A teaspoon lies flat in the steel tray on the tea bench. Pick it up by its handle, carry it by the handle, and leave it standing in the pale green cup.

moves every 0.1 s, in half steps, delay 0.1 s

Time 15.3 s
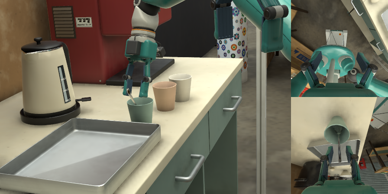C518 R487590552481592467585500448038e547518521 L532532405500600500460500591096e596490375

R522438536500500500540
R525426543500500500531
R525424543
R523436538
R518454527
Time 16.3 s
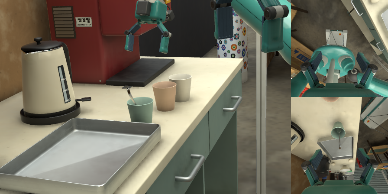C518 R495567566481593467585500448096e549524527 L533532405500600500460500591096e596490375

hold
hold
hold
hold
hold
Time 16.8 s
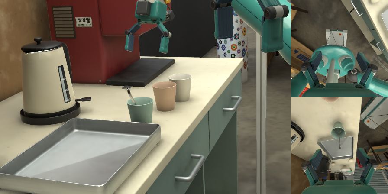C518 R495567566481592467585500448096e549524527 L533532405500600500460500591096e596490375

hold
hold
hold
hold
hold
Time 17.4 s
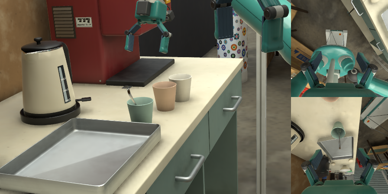C518 R495567566481592467585500448096e549524527 L533532405500600500460500591096e596490375

done
